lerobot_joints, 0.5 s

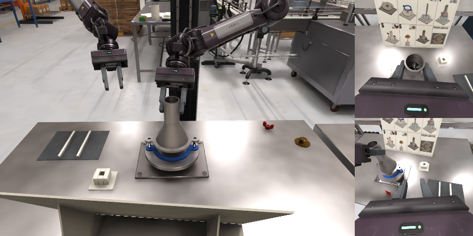R joints 3 60 -55 114 8 -28 -131, 445 -161 989, 70 32 -64, 42 -91 0, 34. L joints 24 23 -76 89 38 -55 -136, 535 43 972, 78 1 -63, 1 -100 0, 45. Torso joints 945. Base. Camera 1079 142 1296, -83 -13 -54, -15 99 0
{"right_j1.pos": 2.5, "right_j2.pos": 59.8, "right_j3.pos": -54.9, "right_j4.pos": 114.5, "right_j5.pos": 7.8, "right_j6.pos": -27.6, "right_j7.pos": -131.0, "right_grip.pos": 31, "left_j1.pos": 24.2, "left_j2.pos": 23.4, "left_j3.pos": -76.1, "left_j4.pos": 89.2, "left_j5.pos": 38.5, "left_j6.pos": -54.5, "left_j7.pos": -135.8, "left_grip.pos": 41, "t1.pos": 945.1, "forward.pos": 0.0, "left.pos": 0.0, "turn_left.pos": 0.0}

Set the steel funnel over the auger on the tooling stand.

{"right_j1.pos": 2.5, "right_j2.pos": 59.8, "right_j3.pos": -54.9, "right_j4.pos": 114.5, "right_j5.pos": 7.8, "right_j6.pos": -27.6, "right_j7.pos": -131.0, "right_grip.pos": 31, "left_j1.pos": 22.6, "left_j2.pos": 21.2, "left_j3.pos": -75.6, "left_j4.pos": 83.6, "left_j5.pos": 37.7, "left_j6.pos": -50.4, "left_j7.pos": -134.6, "left_grip.pos": 32, "t1.pos": 945.0, "forward.pos": 0.0, "left.pos": 0.0, "turn_left.pos": 0.0}
